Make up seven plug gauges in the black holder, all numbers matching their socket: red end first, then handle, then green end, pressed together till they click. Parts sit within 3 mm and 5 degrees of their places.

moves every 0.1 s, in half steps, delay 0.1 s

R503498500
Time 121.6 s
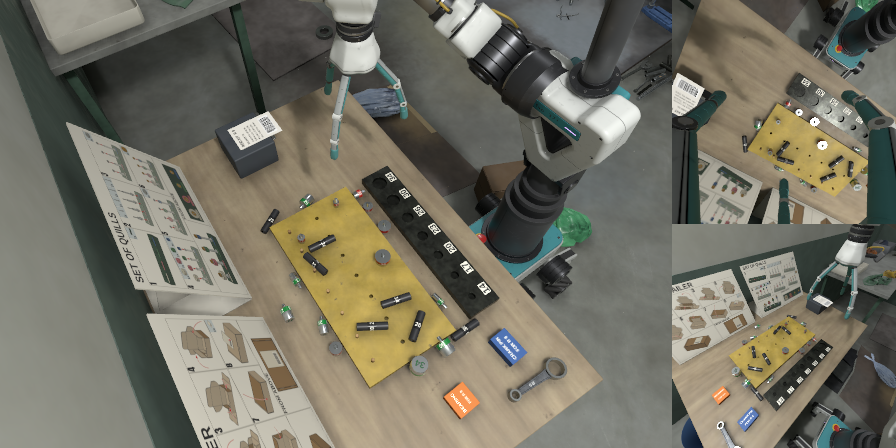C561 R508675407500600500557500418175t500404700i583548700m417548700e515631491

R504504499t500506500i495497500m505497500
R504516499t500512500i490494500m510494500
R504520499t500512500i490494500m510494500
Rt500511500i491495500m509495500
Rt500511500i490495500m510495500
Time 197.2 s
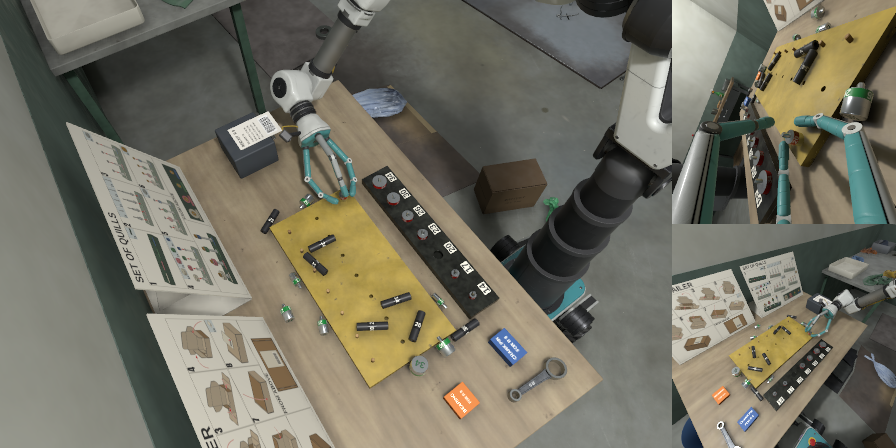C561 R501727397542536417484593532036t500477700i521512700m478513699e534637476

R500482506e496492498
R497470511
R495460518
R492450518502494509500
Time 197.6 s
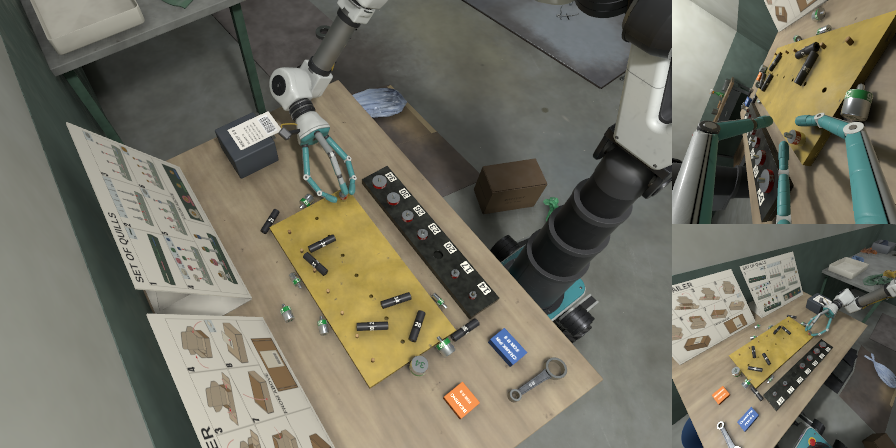C561 R500725398542536417484593532037t500475699i521513700m478513699e534635478

R495444512506482522500
R499440501513464539500t500504500i497498500m504498500
R502440493521446556500t500504499i495496498m505497499
R504442486526432571500t500501500i498499500m501500500
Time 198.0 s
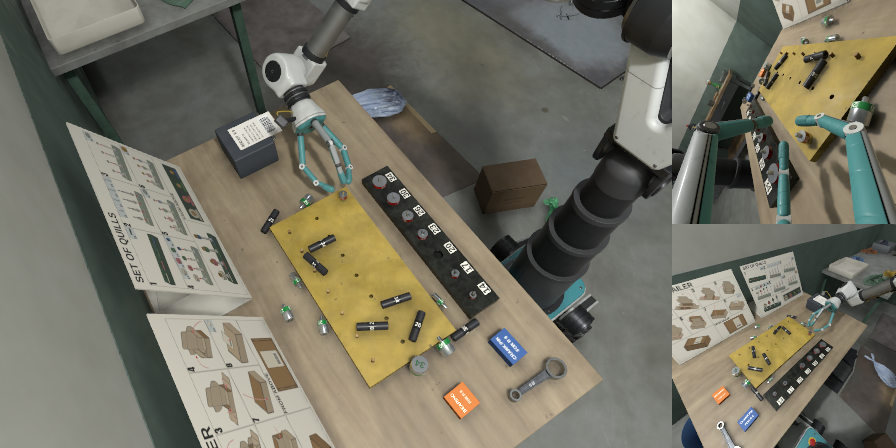C561 R499717400546545423469589534033t500477699i520512700m480511699e535628481

R507444483530424581500t500502500i498499500m502499500
R510456481532420584500t500505499i494497499m506497499
R514478480534418583500t500501500i499499500m501499500
R515500481537416580500i502501501m499501501e485460484
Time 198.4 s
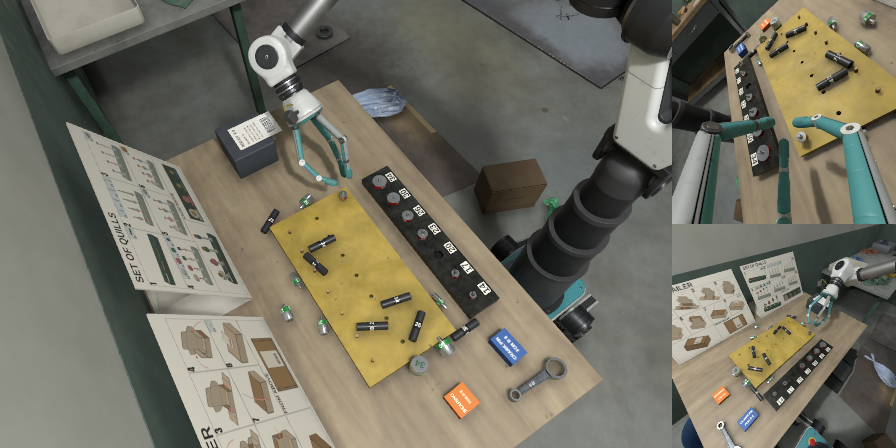C561 R500711399545575452424560523023t500482699i515509698m485509698e535619482

R515516481538416579500i504502501e480466475
R512522484535420576500e480468475
R512524487532426568500e481476476
R510526491525440555500e484482479
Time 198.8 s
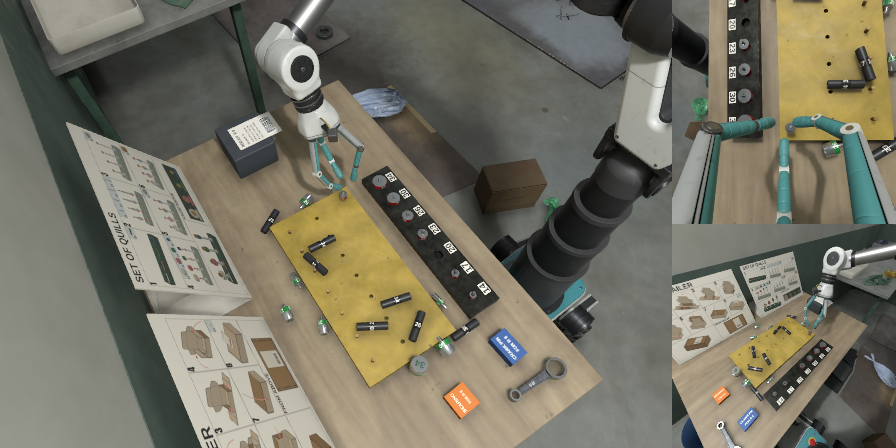C561 R501715398521597485403520491029t500479699i518510699m482511700e532614478

R509526495520454541500e487494479
R506522497514472525500e489498485
hold
R504506499
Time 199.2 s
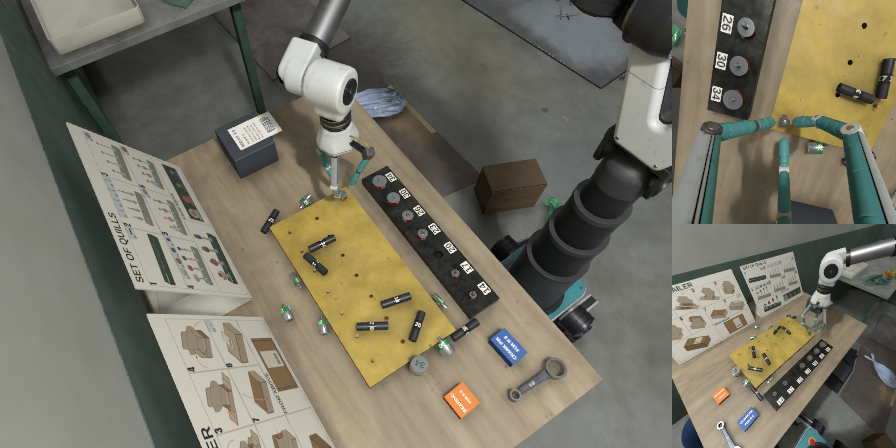C561 R500720398501600499405501468029t500479699i518510699m482511700e530613475

R504500499501498501500
hold
hold
R503508500
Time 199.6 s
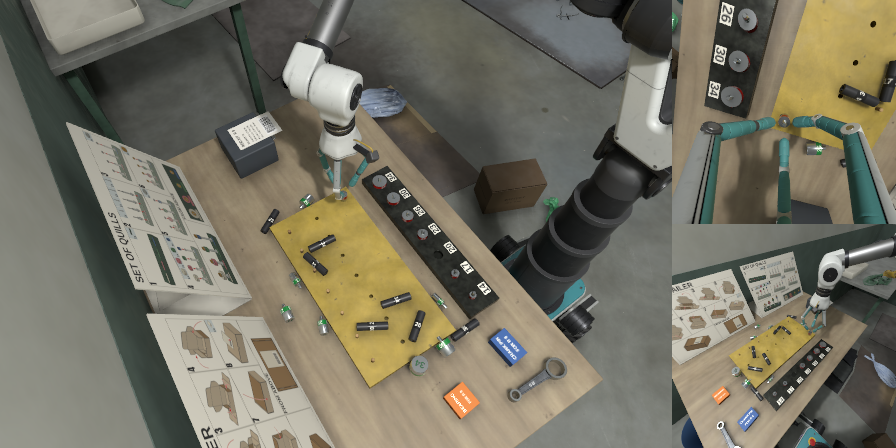C561 R500720398500600500406500466029t500479699i518510699m482511700e530613475

R501518499
R501528499
R503532497
R504530499
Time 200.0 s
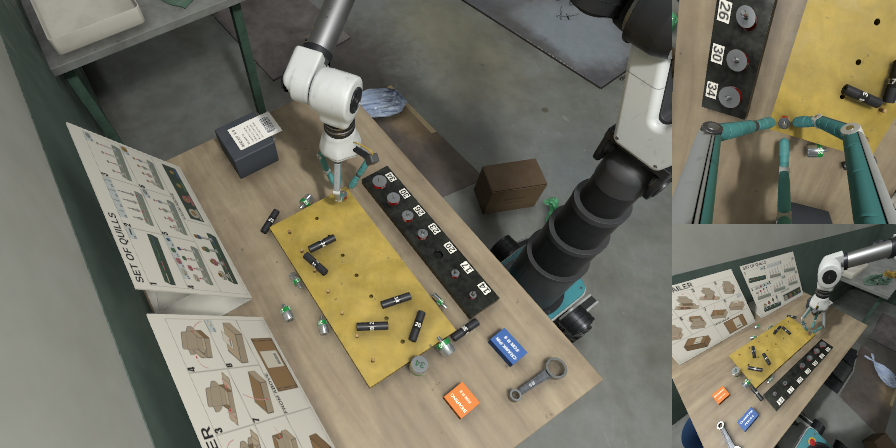C561 R500724398500600500406500466029t500479699i518510699m482511700e529614474

R503524500
R503518500
R503514500
hold
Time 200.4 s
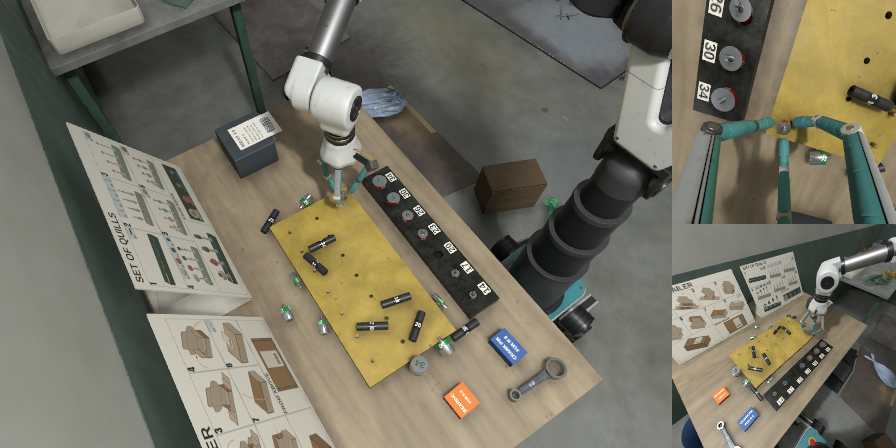C561 R500728398500600500406500466029t500479699i518510699m482511700e528615473

hold
hold
Rt500502500i498499500m503498500
Rt500504500i496498500m505497500
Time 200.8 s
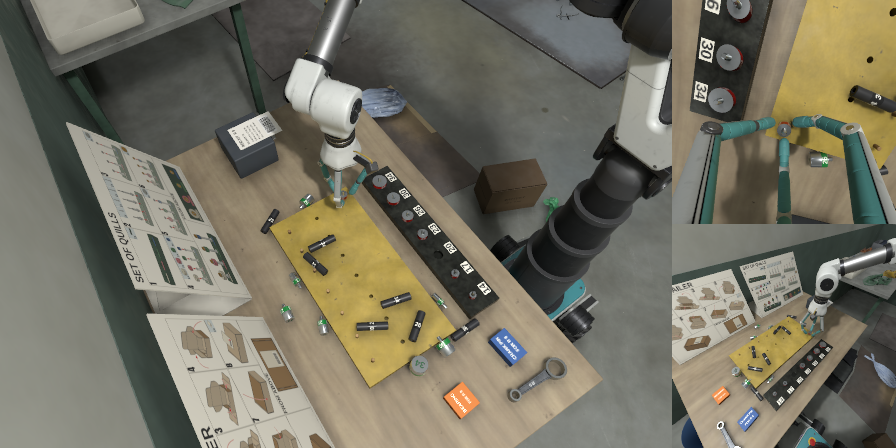C561 R500729398500600500406500466028t500480699i518510699m483510700e528615472

hold
Rt500504500i496498500m505497500
Rt500504500i496498500m505497499
Rt500504500i496498500m505497499
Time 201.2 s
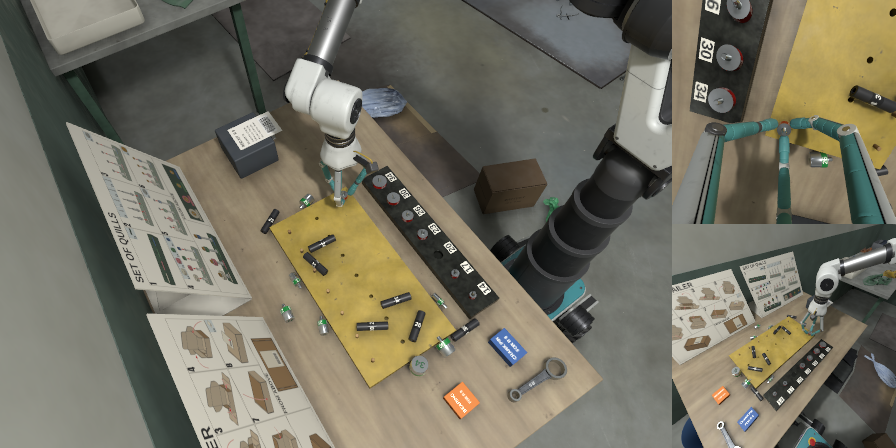C561 R500729398500600500406500466017t500485699i514508700m488507700e528615472

Rt500502499i497498498m504497498
Rt500507497i489494495m511493495
Rt500513495i483490492m518489492
Rt500512496i484491494m517491493
Rt500509497i487493496m514493495
